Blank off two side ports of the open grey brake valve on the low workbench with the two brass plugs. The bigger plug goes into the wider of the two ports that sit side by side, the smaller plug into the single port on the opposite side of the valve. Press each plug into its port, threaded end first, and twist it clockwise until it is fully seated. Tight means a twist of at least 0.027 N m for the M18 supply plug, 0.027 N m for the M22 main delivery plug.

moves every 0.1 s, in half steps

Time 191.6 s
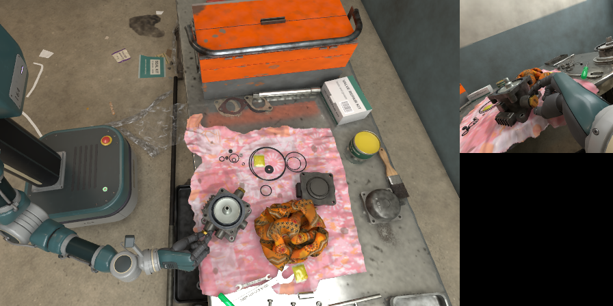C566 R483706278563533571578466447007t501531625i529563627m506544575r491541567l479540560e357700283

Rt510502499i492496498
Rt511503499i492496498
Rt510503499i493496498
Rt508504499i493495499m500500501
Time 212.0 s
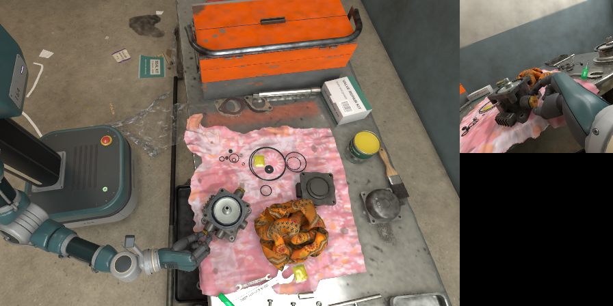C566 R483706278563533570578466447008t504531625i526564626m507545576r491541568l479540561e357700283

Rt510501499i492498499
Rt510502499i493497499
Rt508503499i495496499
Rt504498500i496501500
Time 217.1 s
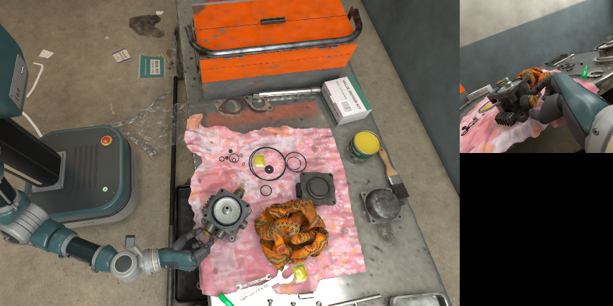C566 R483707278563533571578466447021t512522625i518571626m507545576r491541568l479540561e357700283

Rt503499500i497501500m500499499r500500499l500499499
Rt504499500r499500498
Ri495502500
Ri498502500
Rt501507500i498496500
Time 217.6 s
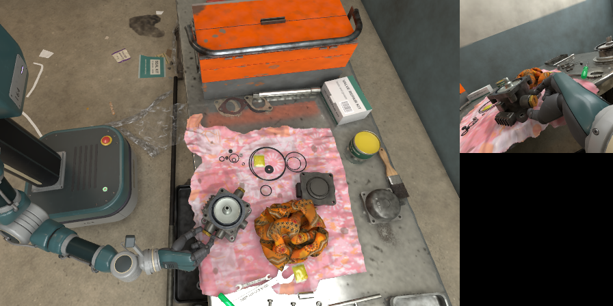C566 R483707278563533571578466447021t514522625i516572626m507544575r490540566l479539560e357700283

Rt501507500i499495500
Rt500506500i499495500
Rt500502499i500498499
Rt501506498i501494498m500500498r500500498l500500498
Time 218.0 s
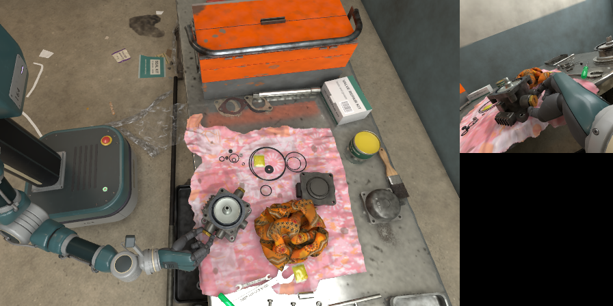C566 R483707278563533571578466447015t515526625i515568626m507544575r490540566l479539560e357700283

Rm500500497r500500497
Rm500500497r500500497l500500497
Rm500500497r500500497
Rm500500497l500500498
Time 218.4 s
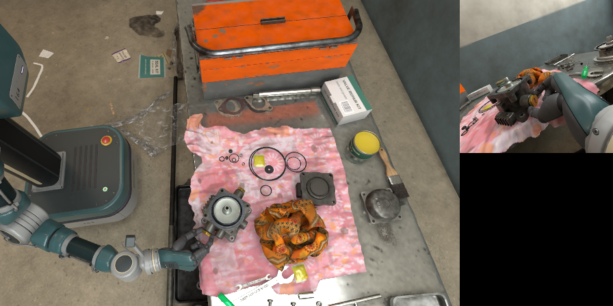C566 R483707278562533571578466447014t515527624i515568625m507544572r490540563l479540557e357700283

Rm500500497r500501498l500501498
hold
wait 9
Rt500502499i500498499m500500501r500500501l500500501
Rt500496500i500504500m500500502r500500502l500500502
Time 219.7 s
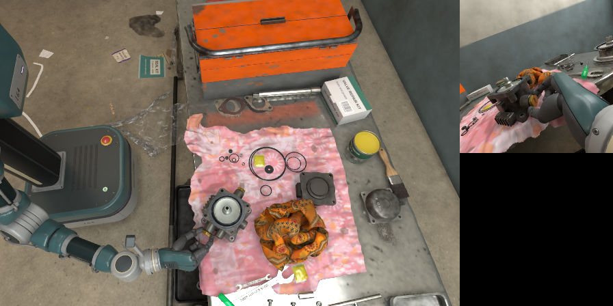C566 R483707278563533571578466447015t515526624i515568625m507544569r490541561l478541555e357700283

Rt499496500i502505500m500500503r500500503
Rt493498500i507502500m500500503r500500503l500500502
Rt487502500i513497500m500500503
Rt484507500i515493500r500500502l501500502
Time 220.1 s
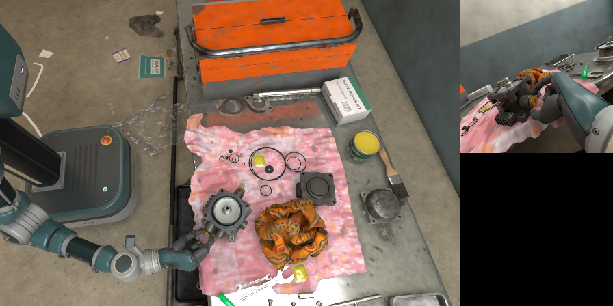C566 R483707278563533571578466447017t504524624i526569625m507544573r490541565l478540558e357700283

Rt489509500i511492500m500501502
Rt496508500i503493500
Rt501508499i497493499r500500501l500500501
Rt505507500i495493499m500500501
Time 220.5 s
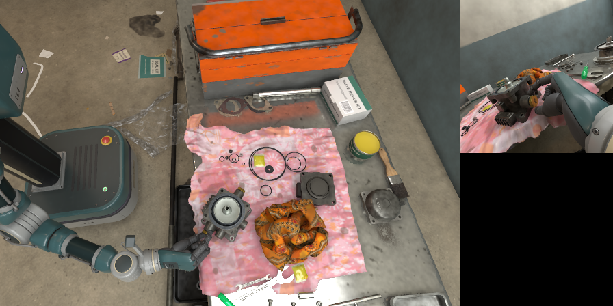C566 R483707278563533571578466447005t498534624i533562625m507545574r490541566l479540559e357700283

Rt505504500r500500501
Ri496495499
Rt505502500i496496499r500500501l500500501
Rt505501500i495496499m500500501
Rt505501500i495497499
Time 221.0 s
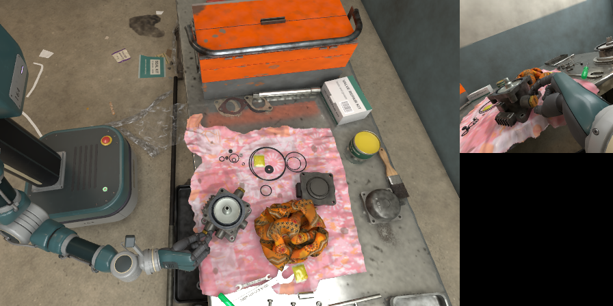C566 R483706278563533571578466447005t501533625i530562626m507544575r490541567l478540560e357700283

Rt506501499i495497498
Rt506502499
Rt506502499i496496498
hold
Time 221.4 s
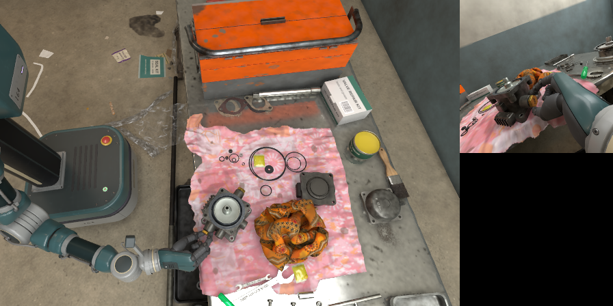C566 R483707278563533570578466447009t505531624i526564625m507544576r490541567l478540561e357700283

Rt499498500i499501500
Rt498496500i502504500
Rt497495500i502504500
Rt496497500i503502500
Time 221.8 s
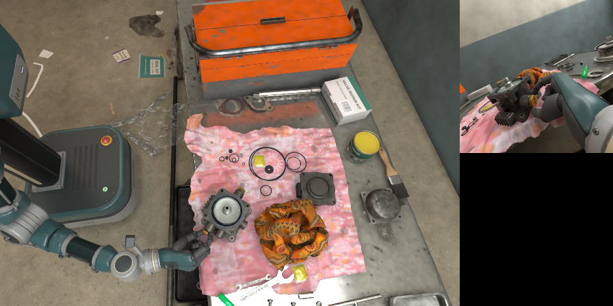C566 R483707278563533571578466447014t504527624i526568625m507544576r490541567l478540561e357700283

Rt495501500i505499500
Rt493504500i506496500
Rt494505500i505495500
Rt497506500i502495500
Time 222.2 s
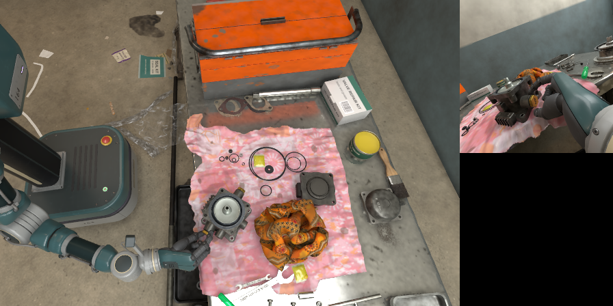C566 R483706278563533571578466447010t498529625i533565625m507544576r490541567l478540561e357700283

Rt501506499i498494499
Rt504507499i495493499
Rt505504500
Rt505503500
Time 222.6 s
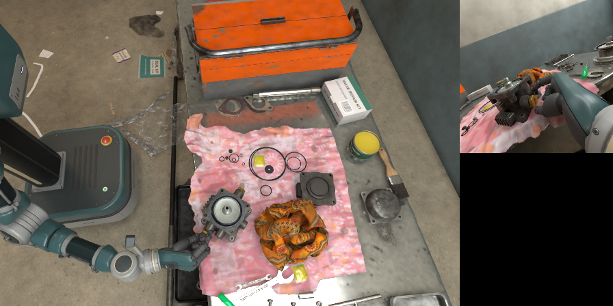C566 R483707278563533571578466447005t500533624i531562625m507544576r490541567l478540561e357700283

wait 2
Ri496495499
hold
Rt504503500
Ri497495498
hold
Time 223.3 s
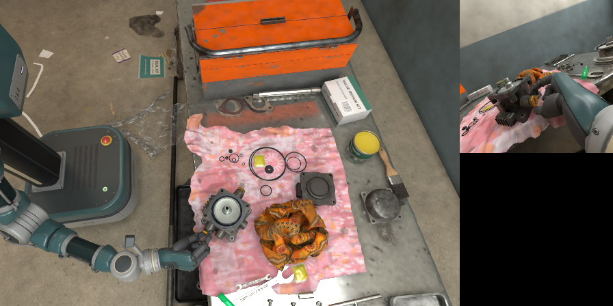C566 R483706278563533571578466447006t501533625i530562625m507544576r490541567l478540561e357700283

Rt503505499
Rt501503500i499497499
Rt497499500i501501500
Rt496497500i503502500
Rt499495500i500504500
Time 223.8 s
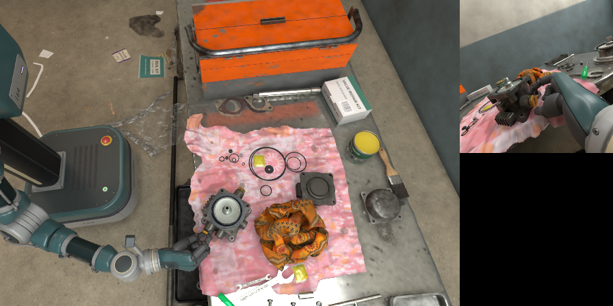C566 R483707278563533571578466447008t498531625i532564625m507544576r490541567l478540561e357700283

Rt505493500i494506500
Rt511491500i488507500
Rt514493500i486505500
Rt498501500i501499500
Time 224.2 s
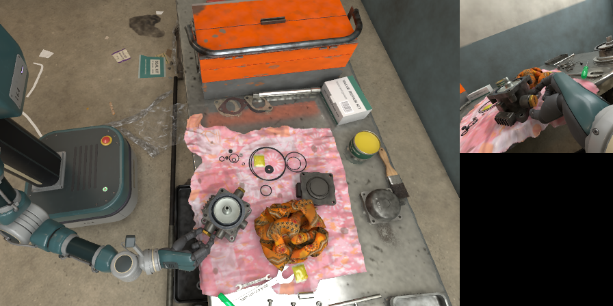C566 R483707278563533571578466447020t511523625i519571625m507544576r490541567l478540561e357700283

Rt502500500i497500500m500499499r500500499
Rt505499500i495501500l501499499
Rm499499499
R500498502498500498500
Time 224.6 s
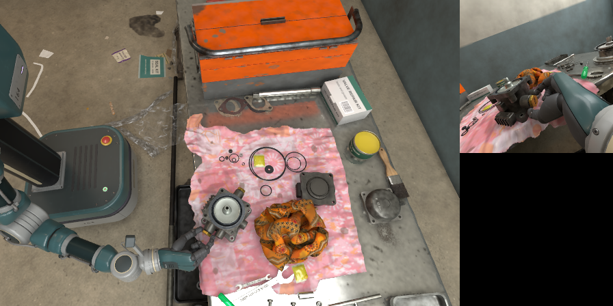C566 R483707278563533570578466447020t514522625i516571625m506543575r490541567l479540560e357700283

R498498502487500489500i498501500
R498498504479502477500
R496498504473504473500
R496498504475502475500i500501500
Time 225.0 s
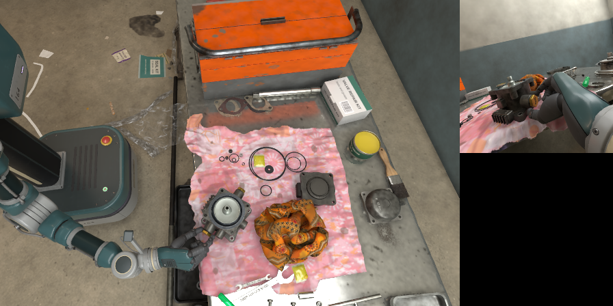C566 R483706278569534564570446453021t515522625i514572625m506543575r490541567l479540560e359702291

R498498502485502485500
hold
hold
Rt500503500i500499500
Rt500507500i500495500
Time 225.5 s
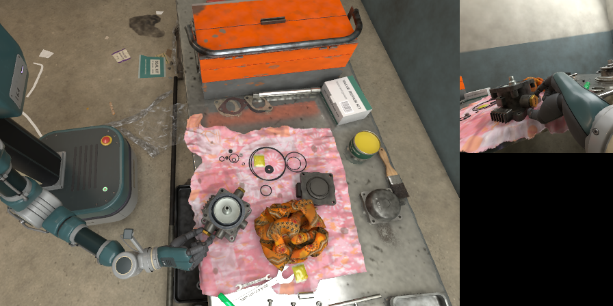C566 R483706278571533562567442454021t515522625i515573625m506543575r490541567l479540560e361703295

Ri500495500
Rt500506500i500495500
Rt500501499i500494500
Rt500504498i500497499
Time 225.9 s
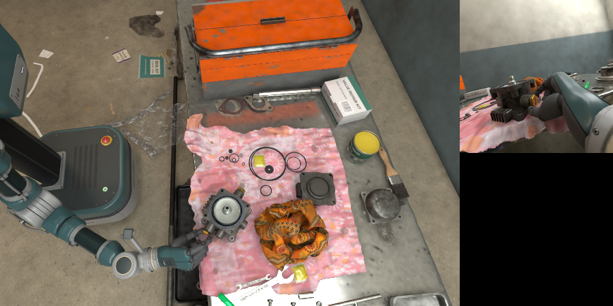C566 R483706278571533562567442454013t515528625i515568626m506543574r490541567l479540560e361703295

Rt501510497i501492498m500500498r500500498l500500498
Rt502515496i502488496m500500497r500500497
Rt502515496i502486496m500500497r500500497l500500497
Rm500500497r500500497
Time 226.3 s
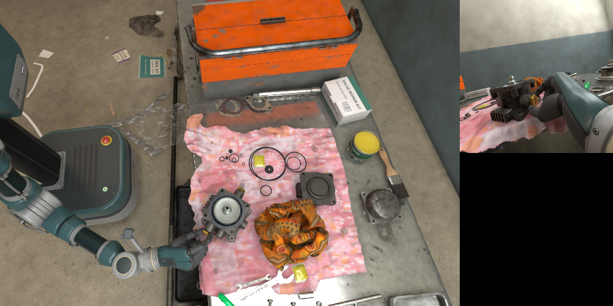C566 R483706278571533562567442454011t515529624i515567625m506543572r490541564l479540557e361703295

Rm500500497r500500497l501501498
Rm500500497r500500497l501501498
Rm500500497r500500497l500501498
hold
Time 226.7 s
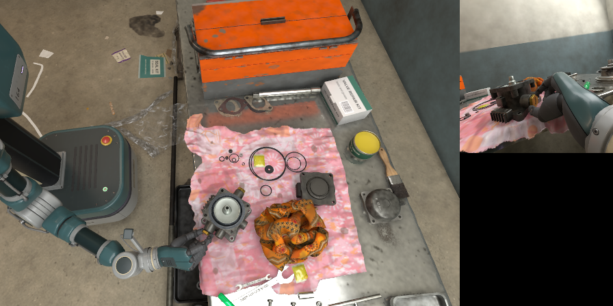C566 R483706278571533562567442454011t515529624i515567625m506543568r490540560l479541555e361703295

R498498500500500504500m500500497r500501497l500500498
R498498500502500508500
R498496500504500510500m500500497r500501498l500501498
R500496500507500512500
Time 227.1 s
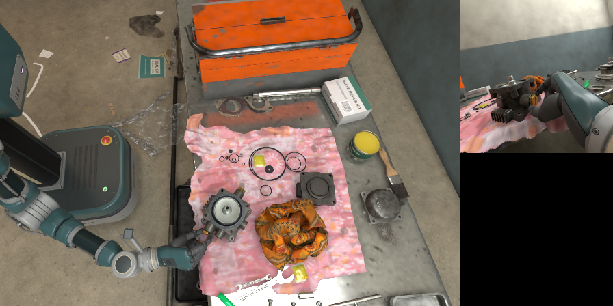C566 R483706278569535563570446453011t515529624i515567625m506543565r490541557l478541552e359703292

R500496500507500512500m500501498r499501499l500501498
R500496500507502512500e484488465
R500496500507502512500
R498496500507500512500
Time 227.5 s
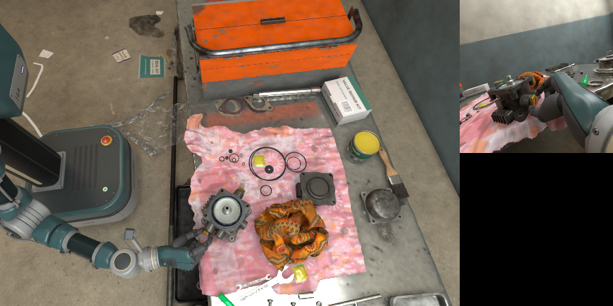C566 R483706278567538564574454451011t515529624i515566625m506544563r490542556l478542551e356700285

R500496500507500512500
R500496500507500514500
R500494500507500514500
R500496500507500512500
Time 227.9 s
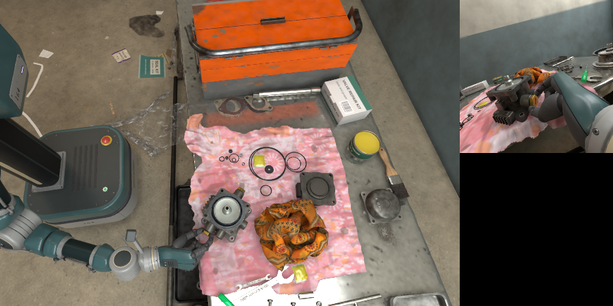C566 R483706278562541567578465448011t514529624i515566625m506544563r490542556l478542551e355697277

R500496500507500512500
R500496500507500512500
R500496500504500510500
R500496500502500508500
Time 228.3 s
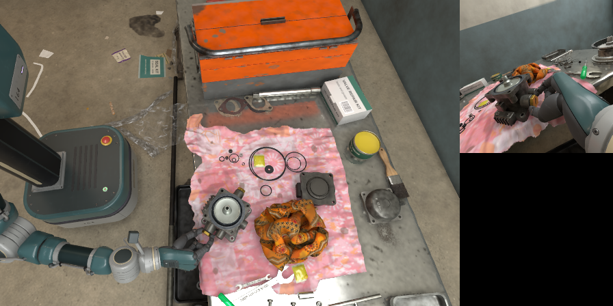C566 R483706278559543568581474447011t513529624i515566625m506544563r490542556l478542551e354694271

hold
R498496500502502504500
R498496502502502504500
R500496500502500504500
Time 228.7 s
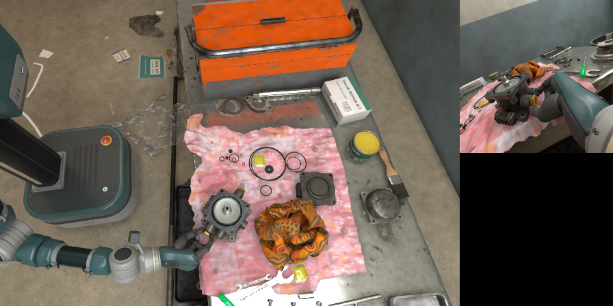C566 R483706278558544569581478446011t513529624i515567625m506544563r490542556l478542551e354692269

R500496500502500504500
R500496500502500504500t505514496m500501500r500501499
R498496502502500504500
R498496502502500504500
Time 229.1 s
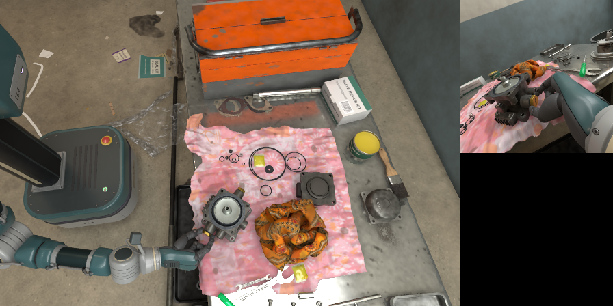C566 R483706278556545569582481446012t513529624i515566625m506545563r490543556l478542550e354692268

R498496502502500504500e501492486
R500496502502498504500
R498498500500500498500e500504506
hold
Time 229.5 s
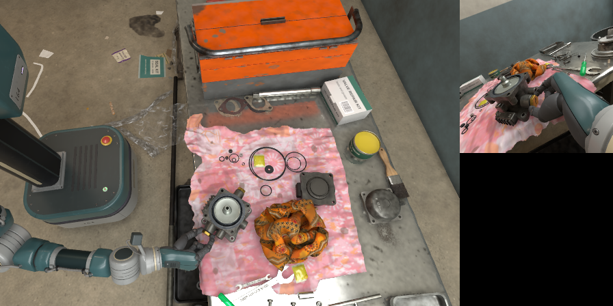C566 R483706278555545570583484446012t514529624i515566625m506545563r490543556l478542550e354691267

hold
hold
hold
R500496502500500504500
R500496500502500508500
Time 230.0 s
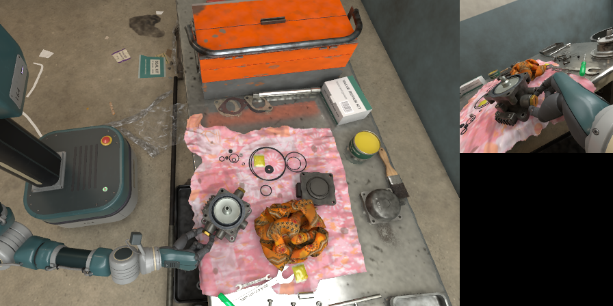C566 R483706278555545570582483446012t514529624i515566625m506545563r490543556l478542550e355691267

R500496500504500510500
R500496500505502512500
R500496502505502512500
R500496502504500510500
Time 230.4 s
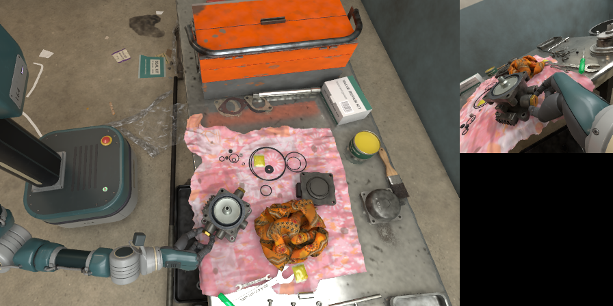C566 R483707278552548571583492445012t514529624i515566625m506545563r490543556l478542550e356690266

R500496500504500510500
R500498500504500510500
R500498502504500510500
R500498502504500510500
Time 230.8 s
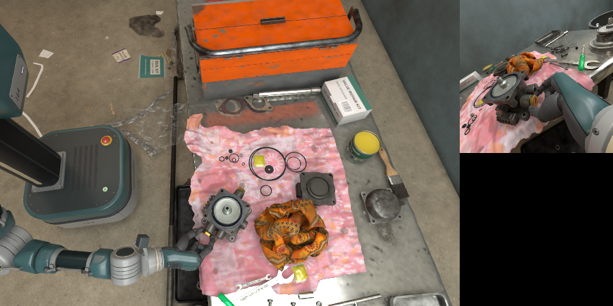C566 R483707278549549572583499445012t514529624i515566625m506545563r490543556l478542550e357690264

R498496502504500508500
R498496500502500506500
R498498500502500504500t505515496
R500498502502500504500
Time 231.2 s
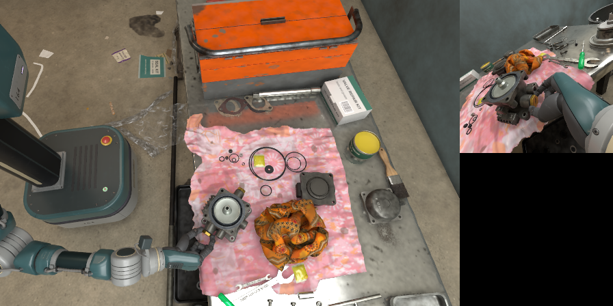C566 R483707278546549573583504445012t514529624i515566625m506545563r490543556l478542550e358689264

R500498502502500504500
R498498502500500500500
hold
hold
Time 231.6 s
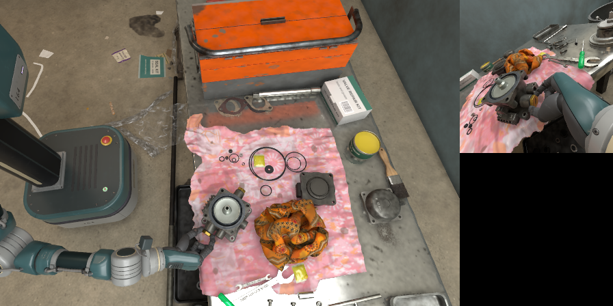C566 R483707278546549574583505444012t514529624i515566625m506545563r490543556l478542550e358689264

R498498500
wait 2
R500498500502500504500
R500498500502500508500
R500498500504500510500t506515496
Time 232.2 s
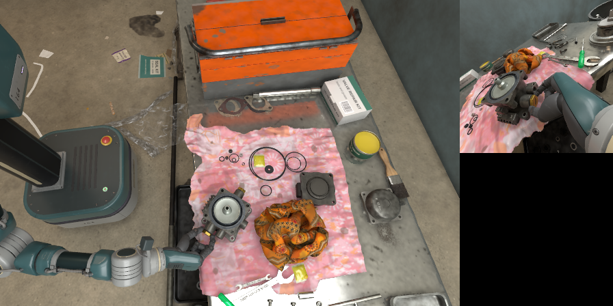C566 R483707278545550574583508445012t514529624i516566625m506545563r490543556l478542550e359689263

R500498500504500510500
R500498500504500510500
R498498500504500510500
R498498500504500508500
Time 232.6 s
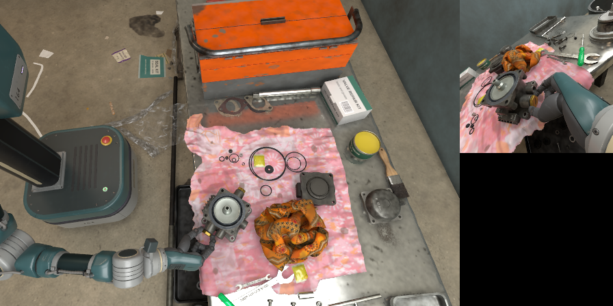C566 R483707278542550576582515445012t514528624i516566625m506545563r490543556l478542550e360688262

R498498500502500506500
R498498502500500500500
hold
Rt508516496i501488497
